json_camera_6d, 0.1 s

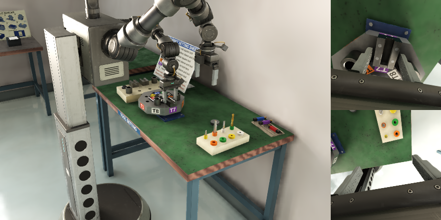R 178 -141 1483, 0 89 45, 54 38 -75, 110. L 27 -59 1873, 0 90 44, -86 23 -46, 58. Base. Camera 889, 0 -89 -45
{"right": {"position": [0.178, -0.141, 1.483], "rotation": [0.843, -0.241, 0.481, 0.538, 0.376, -0.754], "gripper": 0.110}, "left": {"position": [0.027, -0.059, 1.873], "rotation": [0.510, 0.380, -0.772, -0.860, 0.229, -0.455], "gripper": 0.058}, "base": [0.000, 0.000, 0.000]}

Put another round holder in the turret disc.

{"right": {"position": [0.178, -0.142, 1.483], "rotation": [0.843, -0.242, 0.480, 0.538, 0.376, -0.755], "gripper": 0.110}, "left": {"position": [0.022, -0.097, 1.874], "rotation": [0.539, 0.372, -0.755, -0.842, 0.242, -0.482], "gripper": 0.058}, "base": [0.000, 0.000, 0.000]}
